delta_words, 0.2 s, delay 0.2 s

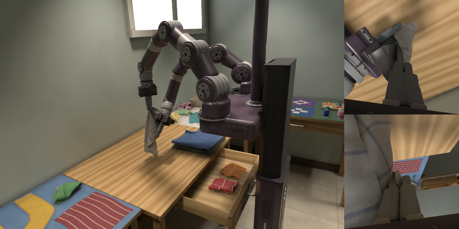R -124 512 1175, -37 66 -66, 87 0 -50, 6. L -150 361 1202, 0 100 1, -96 0 -29, 2. Base. Camera 1485, -2 32 95, 100 7 0

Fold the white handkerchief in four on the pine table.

R left 1 down 1 away 1 tipaway 0 close 6 L right 0 open 2
